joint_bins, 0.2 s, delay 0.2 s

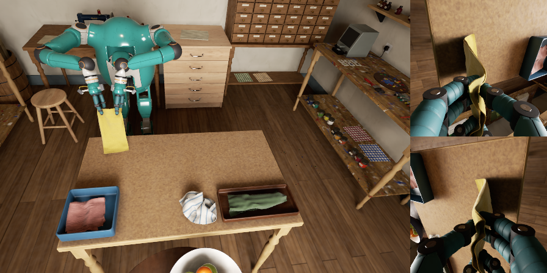R joints 89 43 -65 89 -111 74 63, 600 -52 204, 47 18 -86, -88 0 -48, 0, tips 0 -7 146, 12 6 148, -12 5 147. L joints 97 42 -76 87 -106 66 68, 602 25 202, 47 -19 -86, 88 2 48, 0, tips 0 7 146, 12 -4 147, -12 -5 148. Torso joints 483. Base. Camera 1634 301 1000, -71 14 -69, 12 99 7

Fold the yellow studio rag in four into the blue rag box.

135 130 132 128 134 135 126 0 128 128 128 128 128 128 128 128 128 134 130 133 126 136 135 123 0 128 128 128 128 128 128 128 128 128 128 128 128 128
